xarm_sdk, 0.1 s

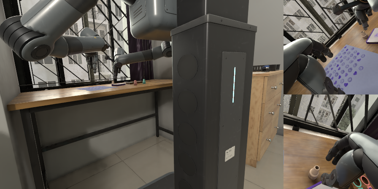R 743 4 840, 31 10 -95, 89 -39 25, 29, tips 17 22 123, 25 67 124, 6 69 123, -13 40 66. L 555 199 895, 31 -3 -95, -94 11 -31, 80, tips 17 2 123, 28 -95 125, 6 -95 124, -13 -41 67. Base. Camera -351 365 854, 86 -48 -16, -49 -87 -5
right.set_servo_cartesian([743.5, 4.2, 840.4, 165.0, -11.9, 69.5])
right.set_gripper_position(260)
right.move_thumb(17.3, 22.1, 122.8)
right.move_index(25.4, 67.3, 123.7)
right.move_middle(5.6, 68.5, 123.5)
right.move_ring(-13.1, 40.3, 65.9)
left.set_servo_cartesian([555.4, 199.4, 895.3, -161.7, 0.3, -96.6])
left.set_gripper_position(711)
left.move_thumb(17.1, 1.7, 123.1)
left.move_index(28.0, -95.0, 124.6)
left.move_middle(5.6, -95.2, 124.0)
left.move_ring(-13.1, -40.6, 66.9)
base.move(0.0, 0.0, 0.0)

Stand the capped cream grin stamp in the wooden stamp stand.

right.set_servo_cartesian([752.2, 7.9, 839.2, 163.4, -8.8, 77.8])
right.set_gripper_position(210)
right.move_thumb(17.3, 31.1, 121.8)
right.move_index(25.4, 65.3, 123.7)
right.move_middle(5.6, 65.5, 123.5)
right.move_ring(-13.1, 40.3, 66.1)
left.set_servo_cartesian([555.4, 199.5, 895.4, -161.7, 0.4, -96.6])
left.set_gripper_position(714)
left.move_thumb(17.0, 2.3, 123.0)
left.move_index(28.3, -94.6, 124.6)
left.move_middle(5.6, -95.4, 124.0)
left.move_ring(-13.2, -40.6, 66.2)
